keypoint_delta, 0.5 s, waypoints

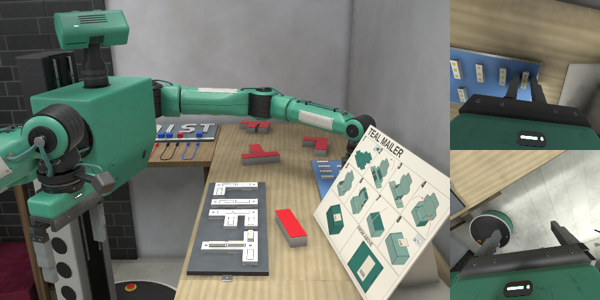R -260 384 603, 0 100 0, -36 0 -93, 110. L 379 587 1200, 0 100 0, -9 0 -100, 25. Base. Camera 606, -1 34 94, 100 4 0

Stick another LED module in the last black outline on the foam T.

R500500500500500500500500500 L500500500502500518498500483 B500500500
